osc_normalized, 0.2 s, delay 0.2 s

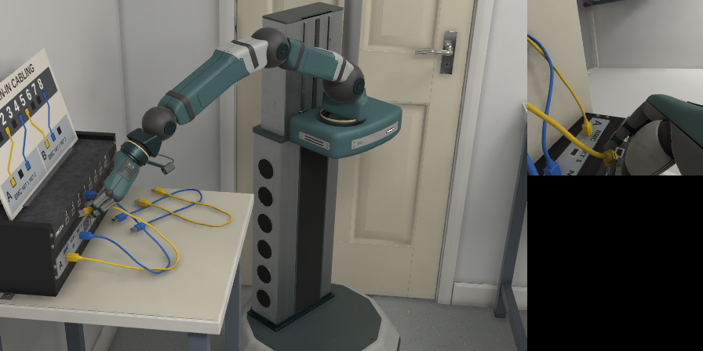R 59 -819 130, -50 -48 -72, 69 -72 1, 0, tips 2 35 122, 17 53 124, 6 45 63. Base. Camera 1360 -1618 949, -63 64 -44, 71 71 1

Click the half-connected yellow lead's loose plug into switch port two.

[-0.002, 0.010, -0.001, 0.000, 0.000, 0.000, 1.00, -0.004, -0.034, 0.018, -0.004, 0.025, 0.018, 0.000, 0.000, 0.000, 0.000, 0.000, 0.000]
